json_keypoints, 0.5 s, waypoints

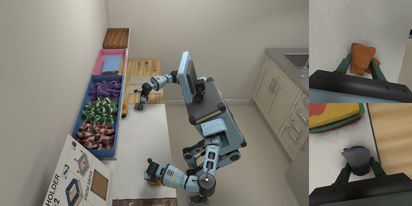R 555 -401 25, 31 1 -95, -1 -100 -1, 55. L 467 375 25, -1 -31 -95, -100 0 1, 54. Base. Camera 516 1232 1348, -5 -78 -62, -100 4 2
{"right": {"points": [518.2, -401.8, 139.3, 555.4, -363.5, 25.5, 554.5, -438.3, 24.6]}, "left": {"points": [468.4, 411.7, 139.4, 430.4, 374.9, 25.5, 504.5, 374.6, 25.0]}, "base": [0.0, 0.0, 0.000]}

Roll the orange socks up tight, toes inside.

{"right": {"points": [518.1, -401.9, 139.2, 555.3, -366.2, 25.4, 554.4, -435.9, 24.6]}, "left": {"points": [468.3, 411.8, 139.6, 432.0, 374.9, 25.7, 503.0, 374.7, 25.2]}, "base": [0.1, 0.0, 0.000]}
